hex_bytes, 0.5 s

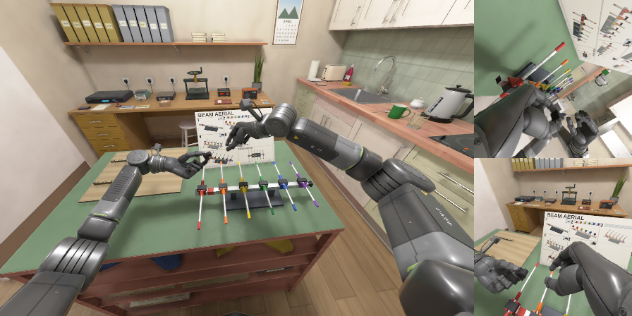R -29 319 486, -61 79 -6, -16 -5 99, 4, tips 15 34 125, 16 62 125, 7 43 74, -10 40 66, -22 39 59. L -121 358 469, 88 -46 9, -46 -89 -5, 6, tips 15 -32 124, 15 -62 125, 7 -45 63, -10 -43 56, -22 -42 51. Base. Head -12 36. Camera 556, 0 61 79, 100 -1 0

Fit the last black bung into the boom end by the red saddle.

76E63EA9E8983D5648FFF8028608018127A08028008008008008008008008008005E16B7350C7F7F77FAFFF800800800800800800800800800800800800800800800800800800800800
